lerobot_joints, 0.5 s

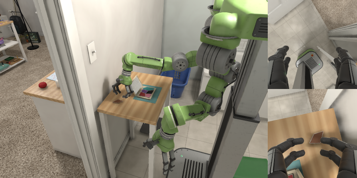R joints -17 5 58 37 47 -103 62, 587 24 894, 16 31 -94, 97 -22 9, 39, tips 18 -28 130, 18 27 130, -18 28 130, -18 -28 130. L joints 64 -50 65 102 134 143 -153, 237 422 926, 20 3 -98, 79 -60 14, 126, tips 18 74 147, 18 -74 147, -18 -74 147, -18 74 147. Torso joints 738. Base. Camera 130 934 1644, 31 -76 -57, -94 -35 -3
{"right_j1.pos": -17.2, "right_j2.pos": 5.2, "right_j3.pos": 58.1, "right_j4.pos": 36.6, "right_j5.pos": 46.7, "right_j6.pos": -103.4, "right_j7.pos": 62.0, "right_grip.pos": 31, "right_thumb_x.pos": 18.4, "right_thumb_y.pos": -27.9, "right_thumb_z.pos": 130.4, "right_index_x.pos": 18.4, "right_index_y.pos": 27.5, "right_index_z.pos": 130.4, "right_middle_x.pos": -18.4, "right_middle_y.pos": 27.6, "right_middle_z.pos": 130.3, "right_ring_x.pos": -18.4, "right_ring_y.pos": -27.8, "right_ring_z.pos": 130.5, "left_j1.pos": 64.1, "left_j2.pos": -49.6, "left_j3.pos": 65.5, "left_j4.pos": 101.6, "left_j5.pos": 133.9, "left_j6.pos": 143.2, "left_j7.pos": -152.8, "left_grip.pos": 100, "left_thumb_x.pos": 18.4, "left_thumb_y.pos": 74.0, "left_thumb_z.pos": 146.6, "left_index_x.pos": 18.4, "left_index_y.pos": -74.1, "left_index_z.pos": 146.5, "left_middle_x.pos": -18.4, "left_middle_y.pos": -74.1, "left_middle_z.pos": 146.5, "left_ring_x.pos": -18.4, "left_ring_y.pos": 74.1, "left_ring_z.pos": 146.5, "t1.pos": 738.3, "forward.pos": 0.0, "left.pos": 0.0, "turn_left.pos": 0.0}

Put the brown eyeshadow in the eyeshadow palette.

{"right_j1.pos": -17.9, "right_j2.pos": 9.1, "right_j3.pos": 52.8, "right_j4.pos": 33.9, "right_j5.pos": 42.4, "right_j6.pos": -88.7, "right_j7.pos": 76.2, "right_grip.pos": 31, "right_thumb_x.pos": 18.4, "right_thumb_y.pos": -27.2, "right_thumb_z.pos": 130.2, "right_index_x.pos": 18.4, "right_index_y.pos": 28.1, "right_index_z.pos": 130.9, "right_middle_x.pos": -18.4, "right_middle_y.pos": 28.6, "right_middle_z.pos": 130.4, "right_ring_x.pos": -18.4, "right_ring_y.pos": -27.8, "right_ring_z.pos": 130.8, "left_j1.pos": 64.1, "left_j2.pos": -49.5, "left_j3.pos": 65.5, "left_j4.pos": 101.6, "left_j5.pos": 133.9, "left_j6.pos": 143.2, "left_j7.pos": -152.8, "left_grip.pos": 100, "left_thumb_x.pos": 18.4, "left_thumb_y.pos": 74.0, "left_thumb_z.pos": 146.6, "left_index_x.pos": 18.4, "left_index_y.pos": -74.1, "left_index_z.pos": 146.5, "left_middle_x.pos": -18.4, "left_middle_y.pos": -74.1, "left_middle_z.pos": 146.5, "left_ring_x.pos": -18.4, "left_ring_y.pos": 74.1, "left_ring_z.pos": 146.5, "t1.pos": 738.3, "forward.pos": 0.0, "left.pos": 0.0, "turn_left.pos": 0.0}
